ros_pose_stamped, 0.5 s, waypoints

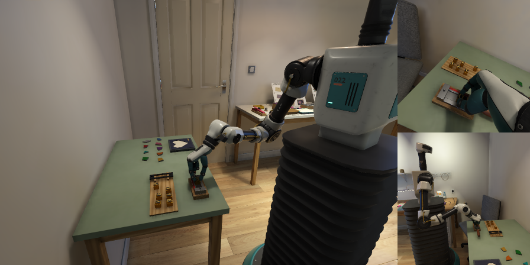R 415 -296 831, 11 27 -96, 96 -29 3, 3, tips 15 34 124, 16 60 125, 6 45 63, -10 43 56, -22 42 51. Camera 721 270 1280, -45 -82 -36, -88 48 0
pose: {position: {x: 0.4146, y: -0.2955, z: 0.8310}, orientation: {x: -0.793, y: -0.591, z: -0.129, w: 0.076}}
gripper: {position: 0.0034}
thumb: {thumb_x: 0.0152, thumb_y: 0.0342, thumb_z: 0.1241}
index: {index_x: 0.0160, index_y: 0.0600, index_z: 0.1255}
middle: {middle_x: 0.0062, middle_y: 0.0451, middle_z: 0.0627}
ring: {ring_x: -0.0100, ring_y: 0.0434, ring_z: 0.0558}
little: {little_x: -0.0218, little_y: 0.0421, little_z: 0.0509}

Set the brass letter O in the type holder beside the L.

pose: {position: {x: 0.4152, y: -0.2965, z: 0.8242}, orientation: {x: -0.793, y: -0.590, z: -0.129, w: 0.076}}
gripper: {position: 0.0000}
thumb: {thumb_x: 0.0162, thumb_y: 0.0392, thumb_z: 0.1221}
index: {index_x: 0.0160, index_y: 0.0540, index_z: 0.1235}
middle: {middle_x: 0.0062, middle_y: 0.0441, middle_z: 0.0649}
ring: {ring_x: -0.0099, ring_y: 0.0420, ring_z: 0.0575}
little: {little_x: -0.0218, little_y: 0.0411, little_z: 0.0519}
